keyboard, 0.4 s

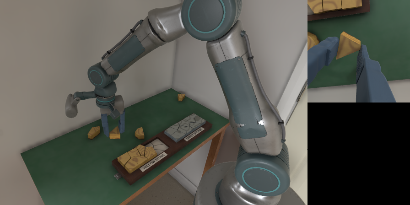R -147 543 601, -1 100 1, -95 -1 -30, 39. Base. Camera 643, 3 55 83, 100 -5 0

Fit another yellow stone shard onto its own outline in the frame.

> d105 f10 w4 e38 x7
